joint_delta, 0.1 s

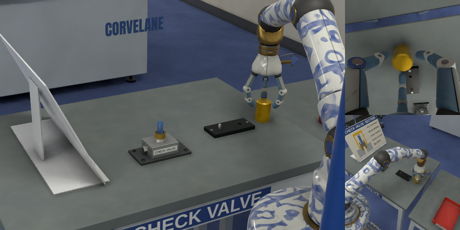R joints 19 50 -4 64 3 66 -164, 612 -217 65, 0 -1 -100, -78 62 -1, 61, tips 0 -39 146, 33 19 147, -33 19 147. Torso joints 502. Base. Camera -631 808 738, 79 -45 -42, -49 -87 3

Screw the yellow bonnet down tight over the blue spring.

R501504501508499487500478t500511500i490494500m510494500 B500500500
